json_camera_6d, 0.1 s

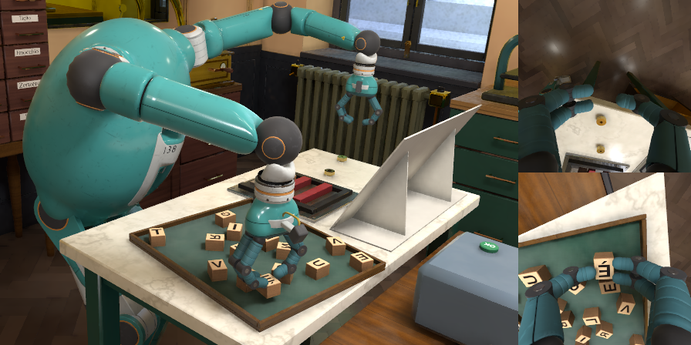R 15 174 940, -5 94 35, -83 15 -53, 20, tips 0 -19 130, 12 18 131, -12 18 131. L 286 -142 1724, -6 94 35, 92 19 -35, 28, tips 0 23 130, 12 -22 131, -12 -22 131. Base. Camera 523, 6 -94 -34
{"right": {"position": [0.015, 0.174, 0.940], "rotation": [0.550, 0.319, -0.772, -0.834, 0.152, -0.531], "gripper": 0.020, "thumb": [0.000, -0.019, 0.130], "index": [0.012, 0.018, 0.131], "middle": [-0.012, 0.018, 0.131]}, "left": {"position": [0.286, -0.142, 1.724], "rotation": [0.393, -0.297, 0.870, 0.917, 0.193, -0.348], "gripper": 0.028, "thumb": [0.000, 0.023, 0.130], "index": [0.012, -0.022, 0.131], "middle": [-0.012, -0.022, 0.131]}, "base": [0.000, 0.000, 0.000]}

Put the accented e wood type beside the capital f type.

{"right": {"position": [0.016, 0.151, 0.938], "rotation": [0.556, 0.325, -0.765, -0.829, 0.150, -0.539], "gripper": 0.005, "thumb": [0.000, -0.010, 0.125], "index": [0.012, 0.011, 0.127], "middle": [-0.012, 0.009, 0.128]}, "left": {"position": [0.286, -0.142, 1.723], "rotation": [0.393, -0.297, 0.870, 0.917, 0.192, -0.348], "gripper": 0.028, "thumb": [0.000, 0.024, 0.130], "index": [0.012, -0.022, 0.131], "middle": [-0.012, -0.022, 0.131]}, "base": [0.000, 0.000, 0.000]}
